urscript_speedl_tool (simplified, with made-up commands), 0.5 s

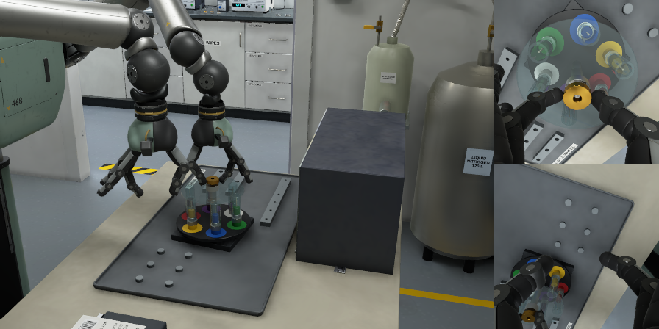R -177 463 992, 0 100 0, -99 0 -11, 49, tips 0 -34 144, 23 100 132, 0 32 146, -23 100 131. L -78 523 1180, 0 100 -1, -96 -1 -27, 28, tips 0 24 145, 23 -80 144, 0 -22 146, -23 -80 145. Base. Camera 670, 0 38 92, 100 0 0

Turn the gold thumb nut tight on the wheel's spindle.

right: speedl(in_tool([-0.001, -0.001, 0.000, 0.00, 0.00, 0.00]), a=5)
right: rq_move(156)
right: set_thumb([0.000, 0.000, 0.000])
right: set_index([0.000, 0.000, 0.000])
right: set_middle([0.000, 0.000, 0.000])
right: set_ring([0.000, 0.000, 0.000])
left: speedl(in_tool([0.000, 0.003, 0.000, 0.00, -0.01, -1.96]), a=5)
left: rq_move(186)
left: set_thumb([0.000, 0.002, 0.000])
left: set_index([0.000, -0.026, -0.015])
left: set_middle([0.000, 0.000, 0.000])
left: set_ring([0.000, -0.023, -0.015])
set_base([0.000, 0.000, 0.000])
